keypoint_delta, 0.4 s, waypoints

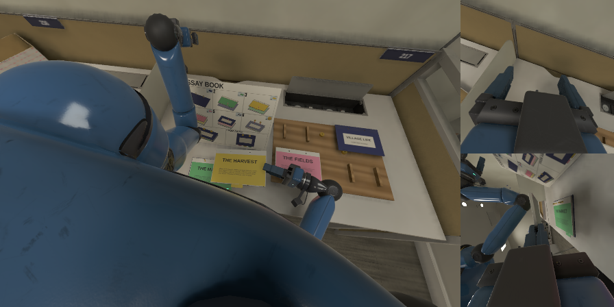R 140 562 202, -90 13 41, 13 99 -2, 5. L -179 339 624, -4 53 85, 100 0 5, 94. Base. Head 32 65. Camera 1457, 0 91 42, 100 0 0

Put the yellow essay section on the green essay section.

R374557480502503501501493502 L500500500 B500500500
